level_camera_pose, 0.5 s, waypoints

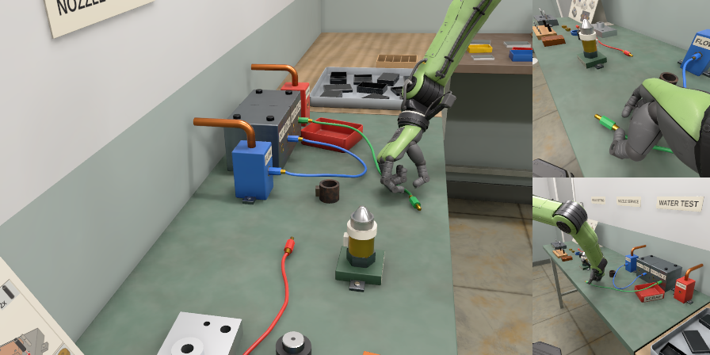R 270 538 970, 23 87 -44, -93 6 -36, 12, tips 17 28 107, 18 66 108, 6 44 74, -10 41 66. Base. Camera 1417, -2 45 89, 100 5 0
R567635493523587456407506464012t500500500i500500500m500500500r500500500 B500500500

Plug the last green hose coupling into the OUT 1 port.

R568641491509592462403501477012i500501500r500500499
